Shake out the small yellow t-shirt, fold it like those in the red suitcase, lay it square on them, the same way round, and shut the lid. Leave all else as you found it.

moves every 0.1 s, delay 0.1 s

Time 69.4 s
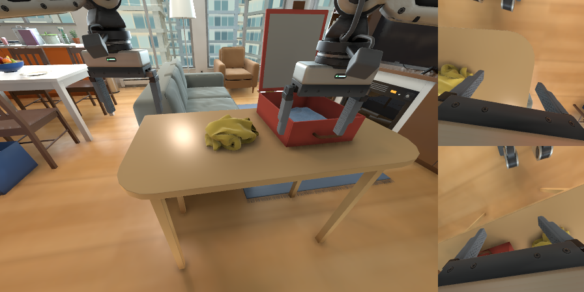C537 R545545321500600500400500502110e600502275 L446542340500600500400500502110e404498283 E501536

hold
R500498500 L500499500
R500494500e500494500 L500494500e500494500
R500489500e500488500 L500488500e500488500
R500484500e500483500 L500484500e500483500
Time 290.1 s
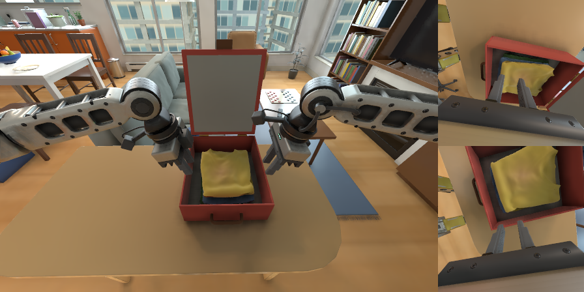C544 R531588319479598507500492600028e606535282 L477587319526596508500492600028e396543288 E500543

R495484509505500501503 L491498497500499500504
R490468519510500501507 L482495495500499501509
R487460522512500501500 L478494493
R487461522512499501503 L478494493501500501504
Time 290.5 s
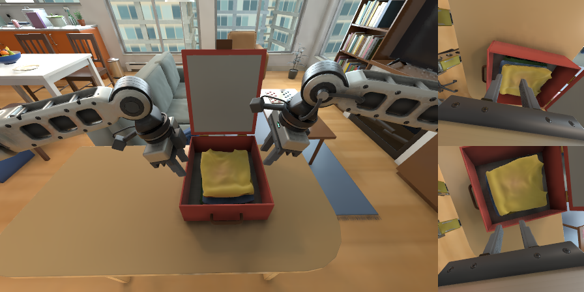C544 R527576326478596519500481598035e604531284 L471586317525597508499492600037e392542285 E500543

R488461522512499501500 L479494493501500502500
R488461522512500501503 L479493494500500502504
R488461522512500501500 L479494494
R488461521511500501504 L479494493500500501505
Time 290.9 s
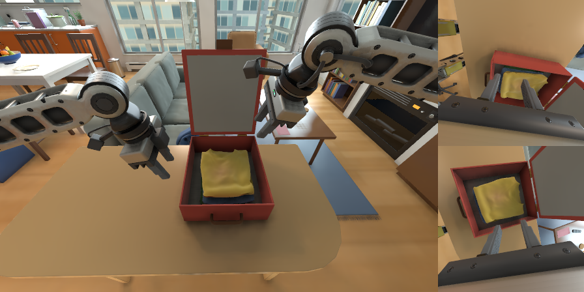C544 R521557336476590537500461592045e600524287 L460583314523597509499491600051e385540278 E500543

R488461521512500501500e488482506 L479494493
R488462522512500501500e488481505 L479494494500500502505
R488470526509499500500 L478496493
R488478531507499500504 L479498492500500501505
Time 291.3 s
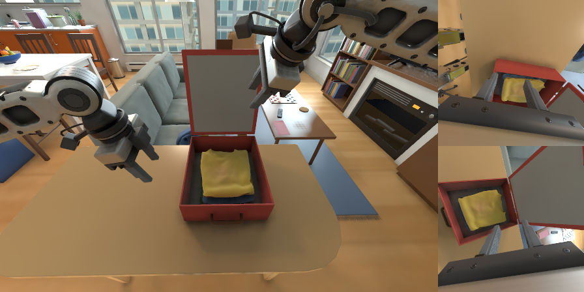C544 R517544345476584549500449586045e594517290 L452581311521597509499491600055e379538271 E500543

R487483534506500501500 L479499492
R487483534506500501500 L479499493500500501505
R488482533506500500500 L479498493
R488482533506500500503 L479498492500500501505
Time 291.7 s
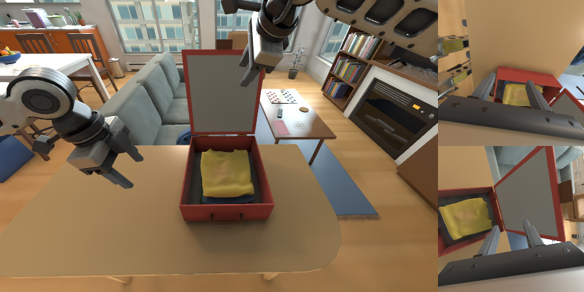C544 R511536360475579556500442581049e585514295 L443580308520598509499491600065e374537261 E500543

R487483533506500501500 L479498492
R487483532507500501500 L479498492499500501505
R488482532507500500500 L479499492
R488482533506500500504 L479499493500499501505
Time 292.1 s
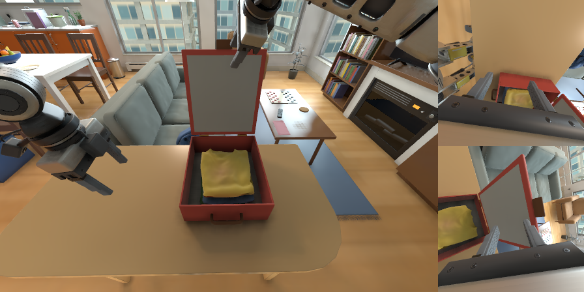C544 R506528374474573563500435576052e574512299 L434579304519598509499491600075e370535252 E500543

R487482533506500501500 L479498492
R488484530506500501500 L481498493500500501500
R493490519504500500500 L488499496
hold
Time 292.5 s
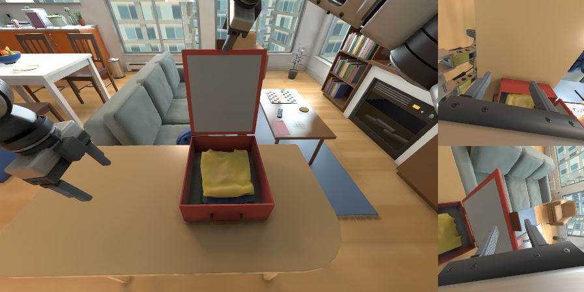C544 R501522386474569568500430571056e563510301 L426579302517598509499491600080e369534244 E500543

hold
hold
R500506506 L500500500
R500511512
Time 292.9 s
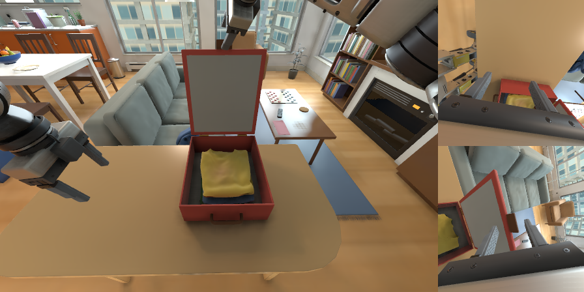C544 R501522387474568568500429571056e562510301 L426578302517598509499491600080e368534244 E500543

R500514514
R499514514
R500513514501499500500
R499512513
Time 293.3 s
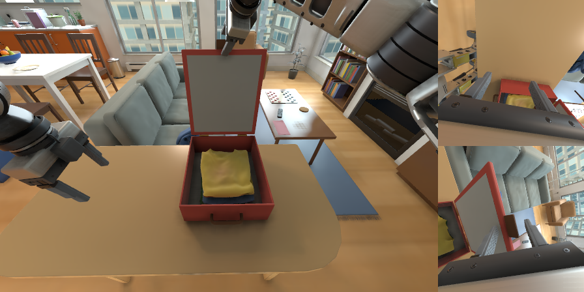C544 R501528393473568568499429571056e558514302 L426578302517598509499491600080e368534244 E500543

R500508508
hold
hold
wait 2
R501500502500501500483
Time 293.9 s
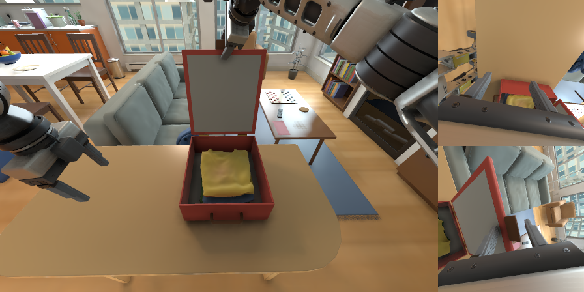C544 R501530395473568568499429571056e557515303 L426578302517598509499491600080e368534244 E500543

R502501502
R501500500
R501500497
R501498492
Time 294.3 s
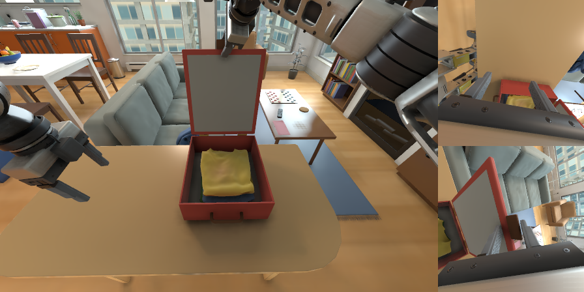C544 R501530395474568568500429571040e557515302 L426578302517598509499491600080e368534244 E500543

R501498489500500500496
R501498487
R501498485500501500497
R500499483
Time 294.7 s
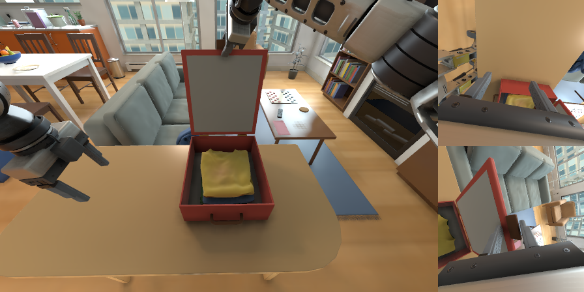C544 R501529388474568568500429571034e563514302 L426578302517598509499491600080e368534244 E500543

R500500483500500500497
R500500482500500499500
R500501481499501499497
R500501481
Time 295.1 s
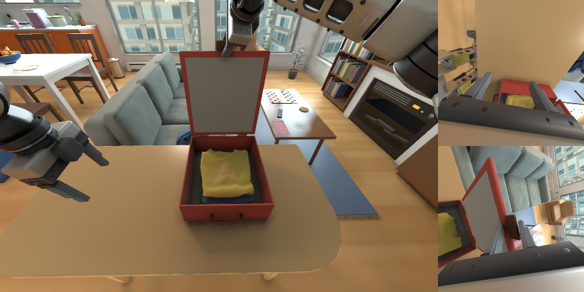C544 R501528381475568569500429570030e569513300 L426578302517598509499491600080e368534244 E500543

R500502480500500499497
R500503478500501499500
R499504475500501499500
R499505474500501499497
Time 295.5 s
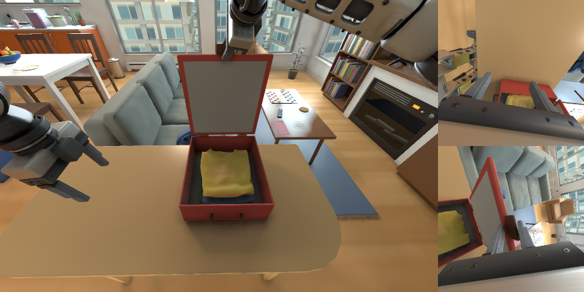C544 R502529371477568569500429570028e574512299 L426578302517598509499491600080e368534244 E500543

R500505474500501499500
R499506475501501498500
R499506477
R500503486
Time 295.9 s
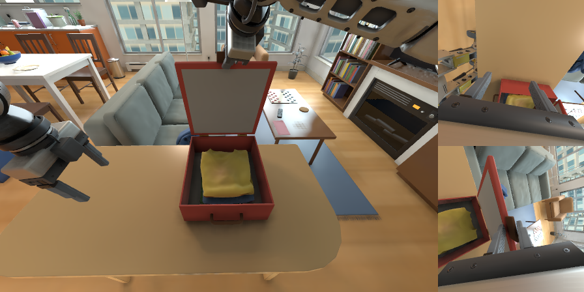C544 R501532360479568570500428569025e579511297 L426578302517598509499491600080e368534244 E500543

R500501495
R500500500
hold
R500500498500501500500
R500503489501501499500
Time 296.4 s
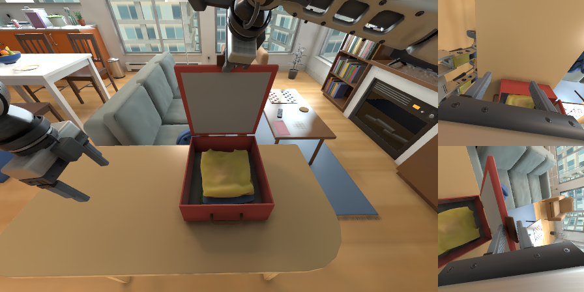C544 R502532359480568570500428570025e579511297 L426578302517598509499491600080e368534244 E500543

R499506479501501499497
R500509472501501499500
R500512470501501498500
R500514470501502498500e503495497
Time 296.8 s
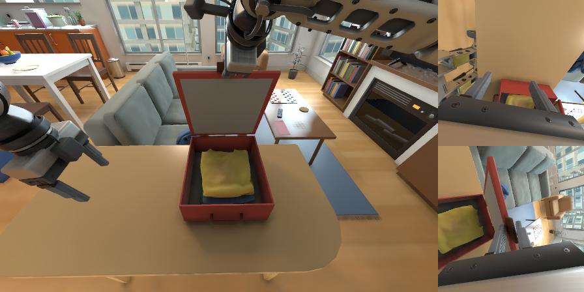C544 R501535349481567572500427568022e581511296 L426578302517598509499491600080e368534244 E500543

R500515471501502499500e502497498
R500517471502502499500
R500519472501501498500
R499519474501501498500
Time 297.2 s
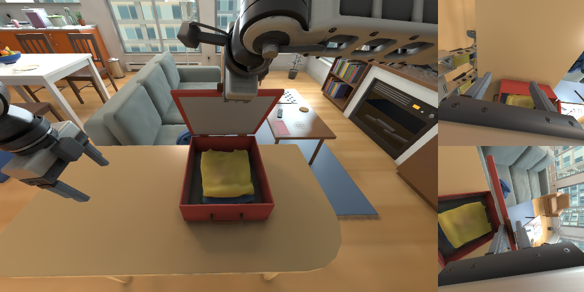C544 R501542336485566574500425566022e582511295 L426578302517598509499491600080e368534244 E500543

R500518475501502499500
R500519477501502499500
R500520478501501498500
R500521479501501498500
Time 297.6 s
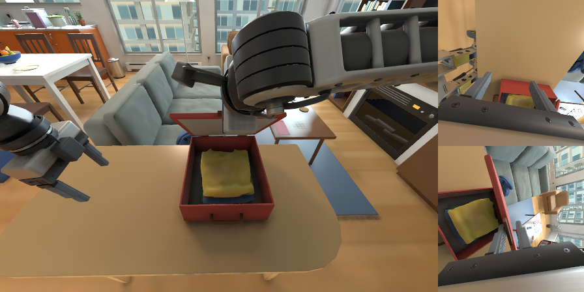C544 R501550326488564575500424565022e578513297 L426578302517598509499491600080e368534244 E500543

R500523479501502499500
R500524480501502499500
R500524482502501499500
R500524483e484505505
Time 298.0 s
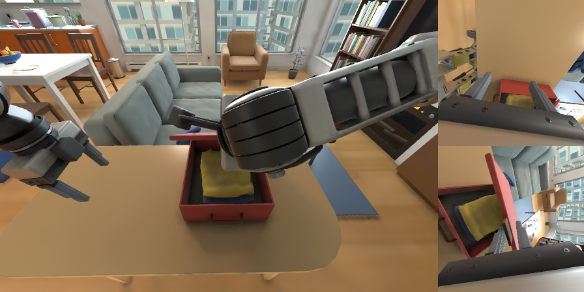C544 R501560317491563577500423563022e572516300 L426578302517598509499491600080e368534244 E500543

R500525484501500500503e482497503
R499526485501500500500e479496503
R499527486501500500503e477496503
R500526488501500500500e476496502
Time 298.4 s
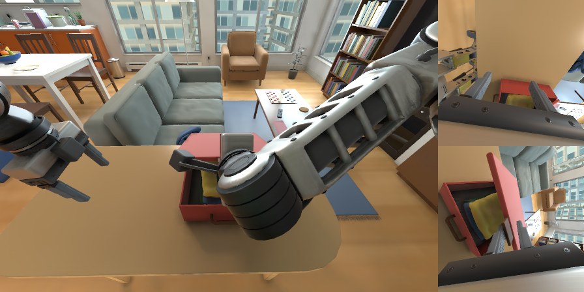C544 R501572310491561578500421562026e564515302 L426579302517598509499491600080e368534244 E500543

R500525490501500500500e476497502
R500525491e476499502
R500524492501500500503e474502501
R501522493e479508501
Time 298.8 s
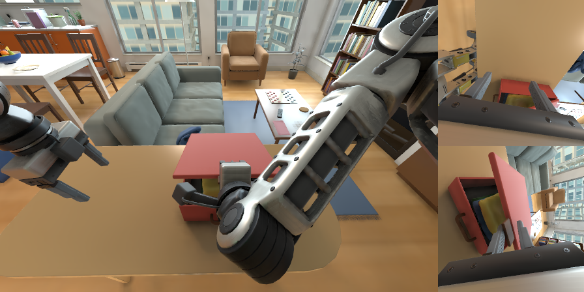C544 R501583305491560580500420560030e553515303 L426579302517598509499491600080e368534244 E500543

R501519494
R500516496500500500500
R500513497
R500508498
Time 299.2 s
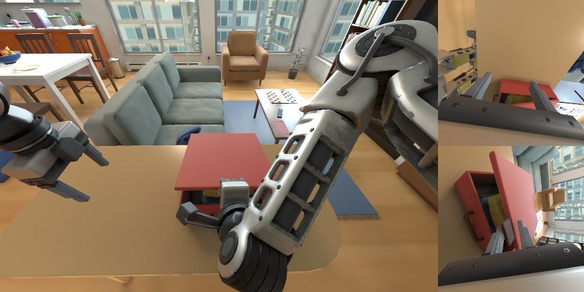C544 R501591303491559580500420559030e548520304 L426578302517598509499491600080e368534244 E500543

hold
hold
hold
R501506499501500500500
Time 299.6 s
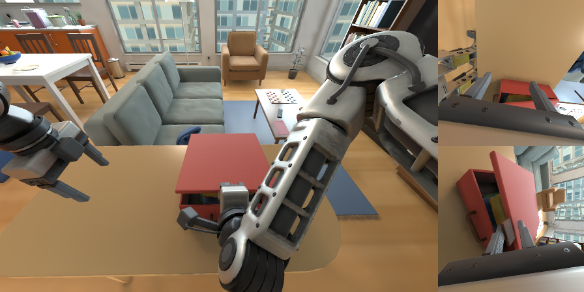C544 R501592303491559580500420559030e548521304 L426579302517598509499491600080e368534244 E500543

R501513498501500500503
R500516498501500500500
R500516499
R500515499501500500500
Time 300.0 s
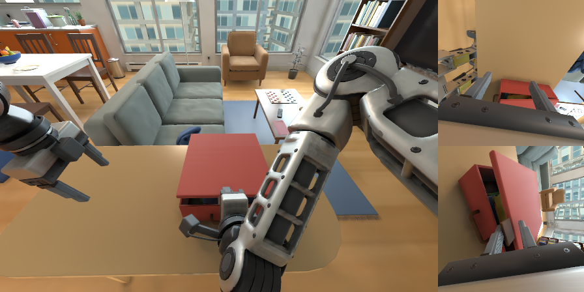C544 R502598302491558581500419558033e544526304 L426578302517598509499491600080e368534244 E500543

R500513499
R500511500
R500509500
R500507500
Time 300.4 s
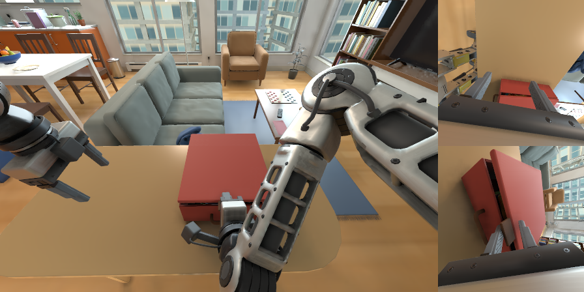C544 R502603302491557581500418558033e543531304 L426579302517598509499491600080e368534244 E500543

R500507500
R500506500501500500500
R500505500
R500504500
